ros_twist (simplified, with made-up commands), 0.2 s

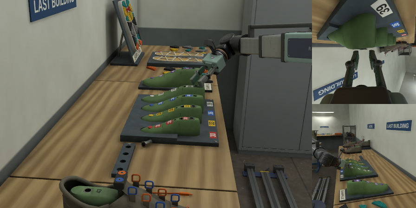R 514 -398 104, 56 67 -50, -75 66 4, 27. Camera 547 1041 517, 8 -94 -34, -100 -9 2

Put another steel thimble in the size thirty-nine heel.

twist: {linear: {x: 0.000, y: 0.000, z: 0.000}, angular: {x: 0.00, y: 0.00, z: 0.00}}
gripper: {position: 0.032}
